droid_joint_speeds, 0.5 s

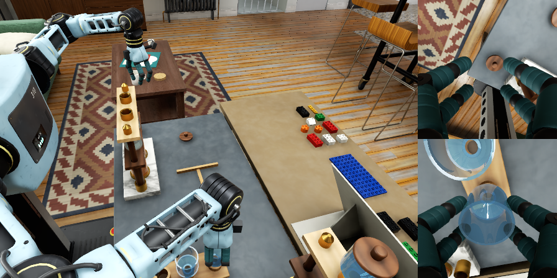R joints 89 60 -97 91 89 -83 -44, 508 -327 104, 0 -1 -100, 26 97 -1, 42, tips 19 -30 131, 19 29 131, -19 28 131, -19 -29 131. L joints 111 85 -97 119 -82 102 -26, 382 361 230, 0 0 -100, 50 -87 0, 33, tips 18 25 131, 19 -25 131, -19 -25 131, -19 24 131. Torso joints 583. Base. Camera 405 -601 731, 20 72 -67, 97 -25 2

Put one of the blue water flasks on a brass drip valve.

[0.44, -0.07, 0.13, 0.05, 0.25, -0.49, 0.13, 0.76, 0.001, -0.002, 0.000, 0.000, 0.003, 0.000, 0.000, 0.000, 0.000, 0.000, -0.002, -0.001, 0.01, -0.01, 0.01, -0.01, 0.01, 0.01, 0.00, 0.70, 0.000, 0.000, 0.000, 0.000, 0.000, 0.000, 0.000, 0.000, 0.000, 0.000, 0.000, 0.000, -0.005, 0.000, 0.000, 0.000]
